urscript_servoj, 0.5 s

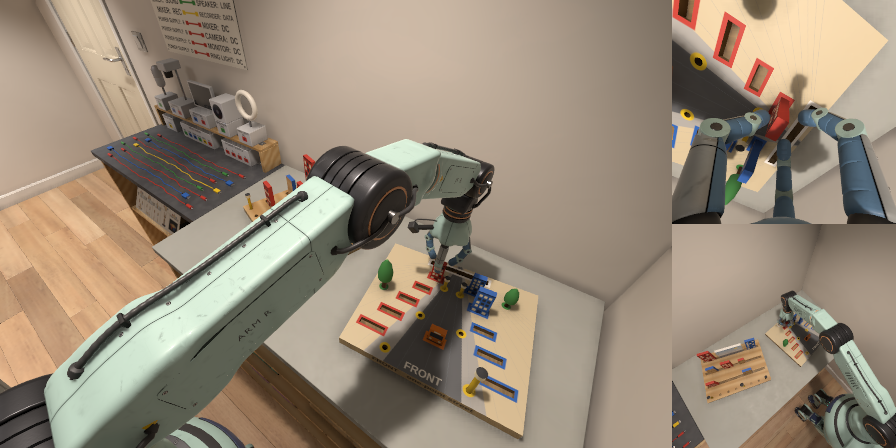R joints 8 65 46 0 66 -17, 657 -104 84, -4 -1 -100, 99 14 -4, 38, tips 0 -27 147, 23 13 146, -23 13 146. Torso joints 302. Base. Camera 99 -220 683, 57 47 -67, 62 -79 -3
servoj([0.1482, 1.1324, 0.8039, 0.0014, 1.1435, -0.2917])
rq_move(187)
set_thumb([0.000, -0.027, 0.147])
set_index([0.023, 0.013, 0.146])
set_middle([-0.023, 0.013, 0.146])
set_torso([0.302])
set_base([0.000, 0.000, 0.0000])

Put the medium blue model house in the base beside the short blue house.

servoj([0.1488, 1.0832, 0.8041, 0.0014, 1.1924, -0.2922])
set_index([0.023, 0.014, 0.146])
